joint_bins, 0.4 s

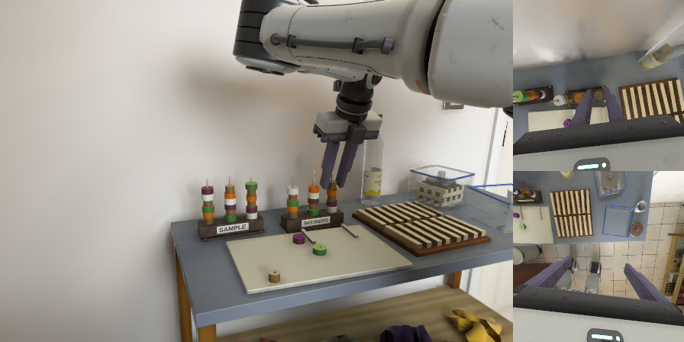R joints 126 31 -99 96 -59 97 -116, 422 -127 299, 0 0 -100, 0 -100 0, 128. L joints 98 33 -104 83 80 -72 64, 615 200 100, 33 7 -94, 18 -98 0, 28. Torso joints 285. Base. Camera -153 477 343, 96 -13 -26, -14 -99 -1

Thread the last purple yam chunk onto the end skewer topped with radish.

128 128 128 128 128 128 128 255 134 138 126 157 124 121 152 56 128 128 128 128
